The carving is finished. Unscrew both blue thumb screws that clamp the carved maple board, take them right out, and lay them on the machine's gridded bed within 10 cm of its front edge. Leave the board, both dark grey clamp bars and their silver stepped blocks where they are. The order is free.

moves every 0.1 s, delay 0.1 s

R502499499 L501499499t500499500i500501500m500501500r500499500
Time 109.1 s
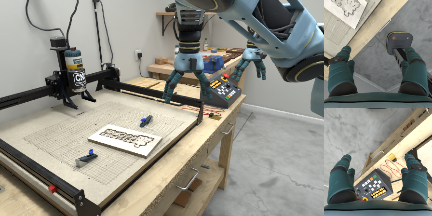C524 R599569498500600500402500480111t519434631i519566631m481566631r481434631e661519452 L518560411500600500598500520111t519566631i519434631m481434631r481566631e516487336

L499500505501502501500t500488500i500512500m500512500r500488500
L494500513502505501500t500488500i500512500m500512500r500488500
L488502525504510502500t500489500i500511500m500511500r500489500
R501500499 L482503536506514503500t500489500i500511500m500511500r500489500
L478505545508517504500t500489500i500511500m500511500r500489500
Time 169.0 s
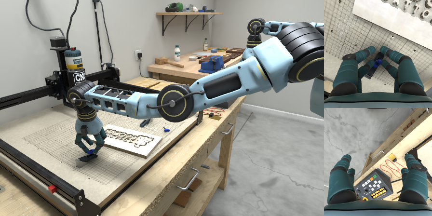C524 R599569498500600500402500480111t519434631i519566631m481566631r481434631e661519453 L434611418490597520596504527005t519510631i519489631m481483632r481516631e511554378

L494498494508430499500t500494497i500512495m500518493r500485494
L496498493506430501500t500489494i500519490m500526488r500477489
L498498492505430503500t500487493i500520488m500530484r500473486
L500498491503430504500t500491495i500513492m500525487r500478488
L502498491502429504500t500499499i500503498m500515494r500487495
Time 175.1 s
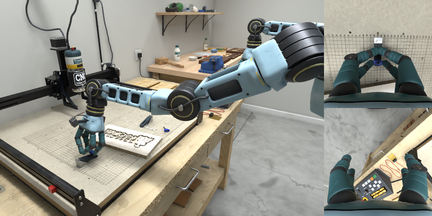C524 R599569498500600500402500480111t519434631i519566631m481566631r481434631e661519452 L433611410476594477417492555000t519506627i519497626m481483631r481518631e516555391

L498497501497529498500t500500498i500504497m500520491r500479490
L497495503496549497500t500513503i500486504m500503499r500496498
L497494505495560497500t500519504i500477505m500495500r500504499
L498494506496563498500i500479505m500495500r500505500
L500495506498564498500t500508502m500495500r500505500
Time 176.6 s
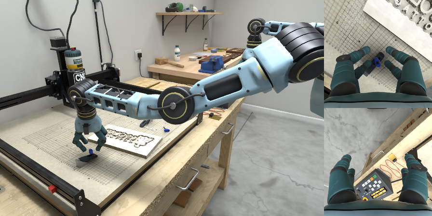C524 R599569498500600500402500480111t519434631i519566631m481566631r481434631e661519453 L435610418494598520600508494031t519524631i519476631m481476631r481523631e510552377

L510504496496555506500
L507502497498534503500
L504500498
L503499499500503500500
hold
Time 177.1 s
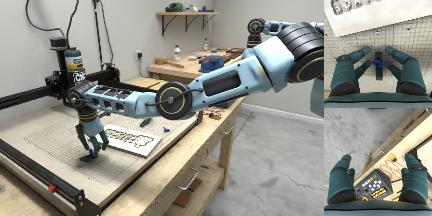C524 R599569498500600500402500480111t519434631i519566631m481566631r481434631e661519452 L438611417499598517578512439030t519523631i519476631m481476631r481523631e509551377

hold
hold
L499497500501480498500
L496495501503461496500
L495493501504447494500
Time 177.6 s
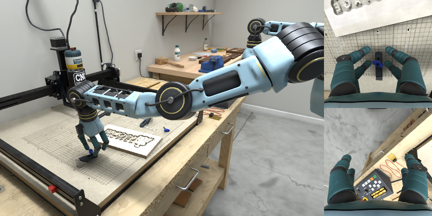C524 R599569498500600500402500480111t519434631i519566631m481566631r481434631e661519452 L437611417498598518586511450030t519523631i519476631m481476631r481523631e509551377

L494494500505444494500
L494496498506444495500
L494499497506444496500
L495501496506443498500
L496503495506446500500
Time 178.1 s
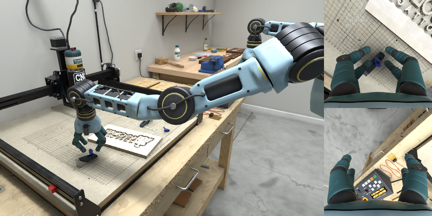C524 R599569498500600500402500480111t519434631i519566631m481566631r481434631e661519452 L433610417487597520590503544030t519523631i519476631m481476631r481523631e512555377

L498502496504463501500
hold
L501499499500495500500
hold
hold
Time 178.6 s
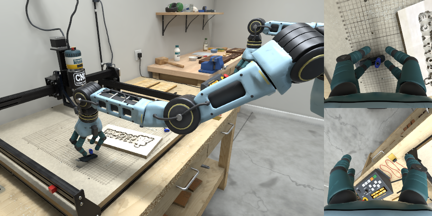C524 R599569498500600500402500480111t519434631i519566631m481566631r481434631e661519452 L432611416481596518571501571030t519523631i519476631m481476631r481523631e514559377

L502499499t500495500i500505500m500505500r500496500
L502499499500498500500
L501499499501494500500t500495500m500505500r500496500
L501499498501487501500t500495500i500505500m500505500r500496500
L500499496502469502500t500495500m500505500r500496500
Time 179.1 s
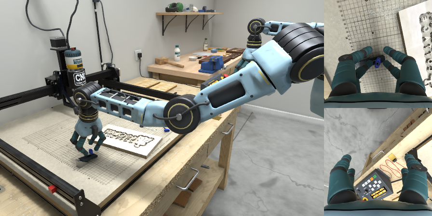C524 R599569498500600500402500480111t519434631i519566631m481566631r481434631e661519453 L432611416479596517566501576019t519517631i519482631m481482631r481519631e514559377

L499498493502451503500t500495500i500505500m500505500r500496500
L500498492502439503500t500495500i500505500m500505500r500496500
L501498492502434504500t500495500i500505500m500500499r500496500
L503499492502433504500t500497500i500505500m500500499r500501500
L504499492502433503500t500498499i500503499m500507498r500495499
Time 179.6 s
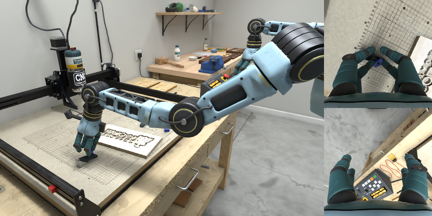C524 R599569498500600500402500480111t519434631i519566631m481566631r481434631e661519452 L431611413469595498492499600005t519510631i519488631m481484632r481516631e518562383

L506499492504433504500t500494496i500510495m500516494r500487495
L507498493505437505500t500489494i500517491m500524490r500478491
L506498496503457504500t500488494i500519489m500527487r500475488
L504498498501479502500t500491496i500514492m500523489r500478489
Lt500498499i500504498m500513495r500488495
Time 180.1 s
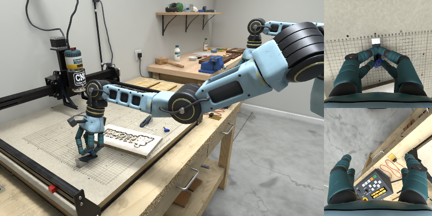C524 R599569498500600500402500480111t519434631i519566631m481566631r481434631e661519452 L433611410475594478418492557000t519505628i519495628m481487631r481514631e517556390

L502498499500498500500t500504501i500495501m500505498r500497498
Lt500504501
Lt500503501m500505498
Lt500494498i500509496m500516493r500484494
L500498499500507500500t500492496i500513494m500519491r500482492
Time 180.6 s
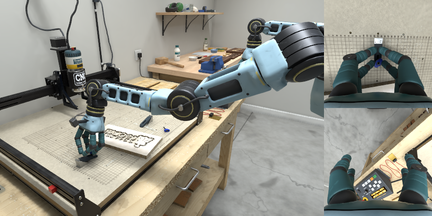C524 R599569498500600500402500480111t519434631i519566631m481566631r481434631e661519452 L433611410476594477416492554002t519509629i519490629m481486631r481515631e516555391

L498497501498527498500t500499499i500504498m500511495r500490496
L497495503496547496500t500512502i500489502m500498499r500502499
L497494505495559496500t500517503i500482504m500491501r500509501
L499494506496563497500m500489501r500511501
L500496506498564498500i500490502
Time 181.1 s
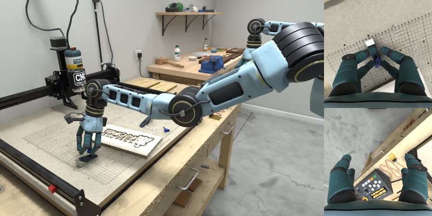C524 R599569498500600500402500480111t519434631i519566631m481566631r481434631e661519452 L431609412470595488460499592020t519519631i519483630m481482631r481518630e518561385

L501497506499564498500m500496500r500504500e495504478
L502498506499564497500i500499500m500499500r500501500e490496480
L503499506498563497500
L505499506497563497500
L506499505496563498500
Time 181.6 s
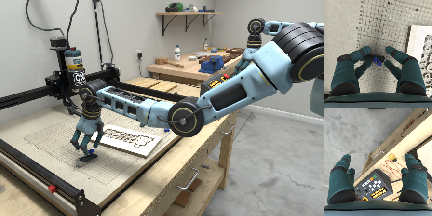C524 R599569498500600500402500480111t519434631i519566631m481566631r481434631e661519452 L432609416478596516564502577030t519524631i519477631m481476631r481523631e515560377

L508499504495564499500
L510500502494564501500
L511501500493563504500
L511503498494563506500
L511504496495563506500
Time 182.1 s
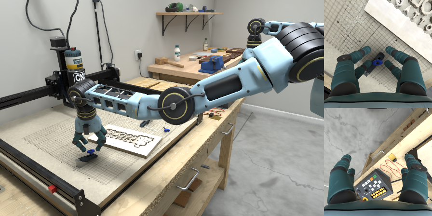C524 R599569498500600500402500480111t519434631i519566631m481566631r481434631e661519453 L435610418493598519600508496030t519524631i519477631m481476631r481523631e510552377

L510505495496556506500
L507502496498536504500
L505501498499516502500
L503499499
hold
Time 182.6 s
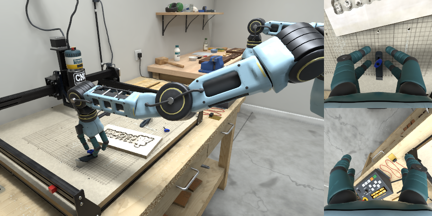C524 R599569498500600500402500480111t519434631i519566631m481566631r481434631e661519452 L438612417498598517578512439030t519524631i519477631m481476631r481523631e509551377

L502498499500500500500
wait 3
Lt500497500i500503500m500503500r500498500
L503499498500499500500t500495500i500505500m500505500r500496500
L502499499500497500500t500495500i500505500m500505500r500496500
L502499499501493499500t500495500i500505500m500505500r500496500
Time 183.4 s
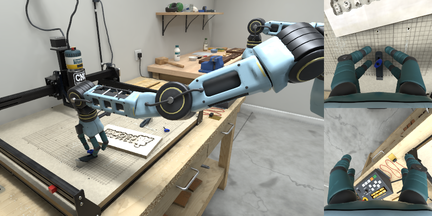C524 R599569498500600500402500480111t519434631i519566631m481566631r481434631e661519452 L438611417498598517579512440022t519519631i519481631m481480631r481520631e509551377

L501498500501486498500t500495500i500505500m500505500r500496500
L499498500502477497500t500495500i500505500m500505500r500496500
L496498501503461496500t500495500i500505500m500505500r500496500
L494498501504446494500t500495500i500505500m500501500r500496501
L493498499506437494500t500497499i500504498m500506498r500496499
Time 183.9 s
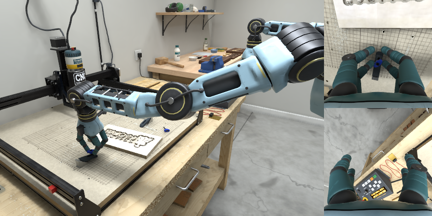C524 R599569498500600500402500480111t519434631i519566631m481566631r481434631e661519453 L436611418495598519598508482007t519512631i519488631m481484632r481517631e509551378

L493498497507434495500t500492495i500514493m500517492r500485493
L494499495507433498500t500486492i500523487m500528486r500475487
L495498494507432500500t500486492i500522487m500530484r500473485
L497498493506432502500t500489494i500518489m500527485r500476487
L499498492505432503500t500496498i500508495m500518492r500485493
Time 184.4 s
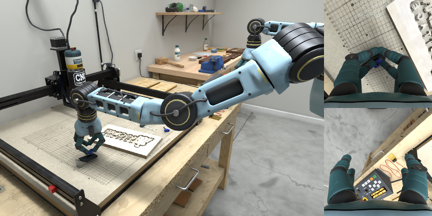C524 R599569498500600500402500480111t519434631i519566631m481566631r481434631e661519453 L432611416481597518571502570000t519506628i519496627m481487630r481513630e514560377

L501498491503432504500t500502501i500498500m500508497r500495498
L502498492502432504500t500505502i500493502m500503499r500499500
L504498492502432503500i500494502
L505499493502432503500t500499499i500502499m500510496r500491497
L506499493504432504500t500488494i500518490m500524488r500476489
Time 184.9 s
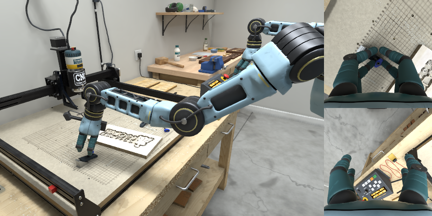C524 R599569498500600500402500480111t519434631i519566631m481566631r481434631e661519453 L431611412469595493473498596004t519511630i519490629m481486631r481516631e518561385

L508499494504436505500t500479488i500530480m500535477r500465478
L507499496503456504500t500483490
L504498498501478502500t500489494i500517489m500527485r500473485
Lt500495497i500508495m500518491r500482491
Lt500502501i500499500m500509497r500491496
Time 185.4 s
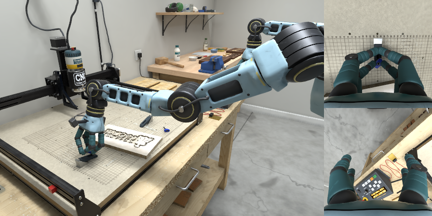C524 R599569498500600500402500480111t519434631i519566631m481566631r481434631e661519452 L433611410476594477417492554000t519507628i519496626m481489630r481514630e516556391

Lt500507503i500491503m500502500r500499499
Lt500506502r500498499
L501499500500507500500i500494502m500502499r500498499
L499497501498528498500t500505501i500494502m500499500r500501500
L497496503496549496500t500509501i500490502m500493500r500505500
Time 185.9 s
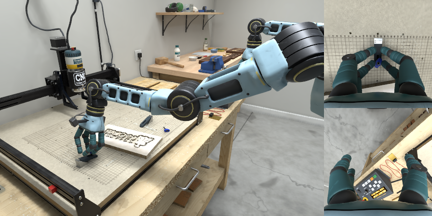C524 R599569498500600500402500480111t519434631i519566631m481566631r481434631e661519452 L433610410474594479424493564010t519514630i519487629m481486631r481515630e517557390

L497495505495562496500t500510501i500488502m500491500r500508501
L498495506496565497500
L500496506497566498500m500495500
L501497506498567497500i500498500e494502478
L502498507498567497500e489494481
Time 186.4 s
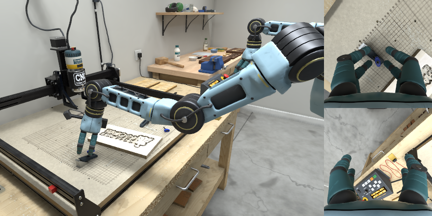C524 R599569498500600500402500480111t519434631i519566631m481566631r481434631e661519452 L431609414469595500503501600031t519524631i519476631m481478631r481522631e518563381

L503498506498566497500t500499500i500501500
L505499506497566497500
L507499504495566498500
L509499503494566500500
L510499501494566502500
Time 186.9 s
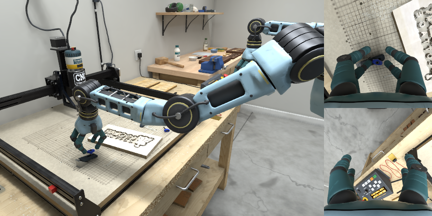C524 R599569498500600500402500480111t519434631i519566631m481566631r481434631e661519452 L434609418488597520593504537030t519523631i519477631m481477631r481523631e512555377

L511501499494566505500
L511503497494566507500
L512504495495566507500
L510504494496559506500
L507503495498538504500
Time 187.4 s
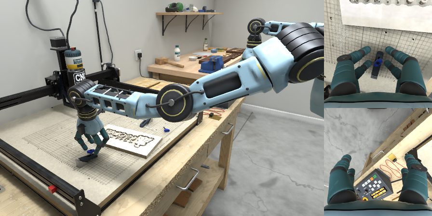C524 R599569498500600500402500480111t519434631i519566631m481566631r481434631e661519453 L437611417498598518584512447030t519523631i519477631m481477631r481523631e509551376

hold
L503499499
hold
L502498499500500500500
hold
